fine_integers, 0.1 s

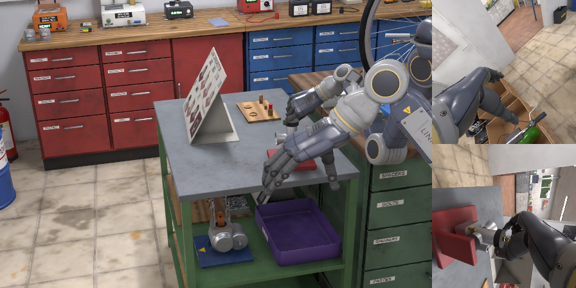R 316 -655 162, 29 -62 -73, 91 42 1, 28, tips 15 16 124, 15 73 125, 7 45 64, -10 43 57, -22 42 52. L 556 199 410, 5 -8 -100, -98 19 -7, 96, tips 15 12 123, 21 -106 124, 4 -106 125, -13 -107 122, -28 -104 102. Base. Camera 831 1041 900, -13 -90 -42, -99 17 -4
31627,-65489,16161,13297,20651,-5166,2782,1523,1650,12444,1503,7347,12544,670,4516,6351,-1029,4295,5661,-2188,4170,5153,55563,19916,40955,19834,-24150,1488,9600,1507,1200,12308,2108,-10565,12424,400,-10619,12530,-1251,-10691,12154,-2811,-10437,10222,0,0,0

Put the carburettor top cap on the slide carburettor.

31602,-65508,15864,13634,20487,-5300,1307,1627,3203,12161,1675,5835,12238,670,4518,6370,-1035,4311,5626,-2187,4167,5089,55560,19917,40953,19833,-24149,1465,9600,1507,1200,12308,2108,-10565,12424,400,-10618,12530,-1251,-10692,12153,-2811,-10437,10222,7,-11,0
